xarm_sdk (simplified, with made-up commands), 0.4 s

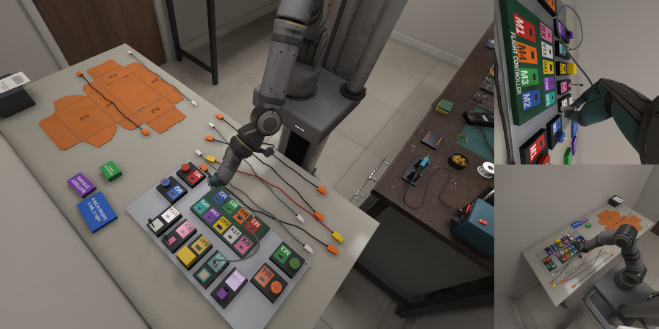R 524 68 104, 30 -50 -81, 90 43 7, 0, tips 15 30 104, 13 46 106, 6 38 53. Base. Camera 747 357 696, -45 -36 -82, -67 74 5
arm.set_servo_cartesian([523.9, 68.3, 103.5, 175.1, 35.7, 112.6])
arm.set_gripper_position(0)
arm.move_thumb(15.4, 30.5, 104.3)
arm.move_index(13.4, 46.1, 106.0)
arm.move_middle(5.6, 37.8, 52.6)
base.move(0.0, 0.0, 0.0)

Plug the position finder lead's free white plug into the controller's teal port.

arm.set_servo_cartesian([567.8, 78.7, 80.3, 173.0, 47.1, 90.1])
arm.move_thumb(14.5, 48.5, 97.3)
arm.move_index(17.4, 26.7, 97.5)
arm.move_middle(5.6, 37.8, 52.5)
